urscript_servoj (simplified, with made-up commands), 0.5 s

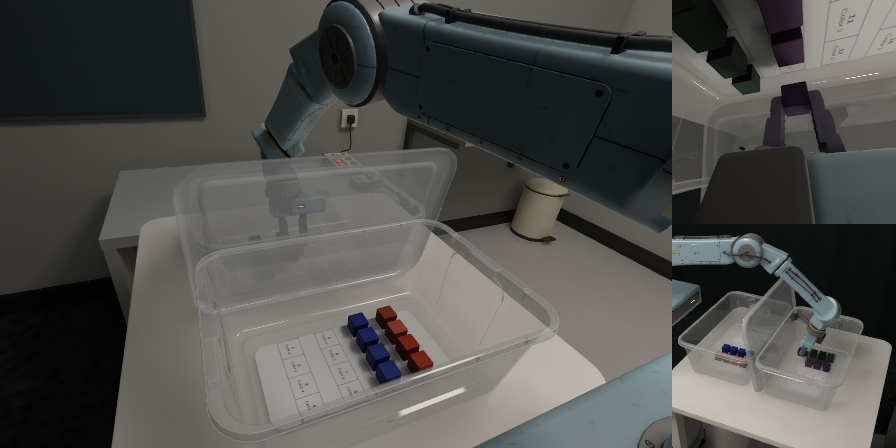R joints -16 77 -11 53 -8 85 -21, 658 138 70, -34 1 -94, 0 -100 -1, 25. Torso joints 595. Base. Camera 100 298 441, 79 -37 -49, -39 -92 6
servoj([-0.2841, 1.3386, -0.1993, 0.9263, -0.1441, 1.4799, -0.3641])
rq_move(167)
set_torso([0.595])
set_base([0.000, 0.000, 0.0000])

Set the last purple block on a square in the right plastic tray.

servoj([-0.2777, 1.4058, -0.1926, 0.8802, -0.1296, 1.4524, -0.3443])
rq_move(255)
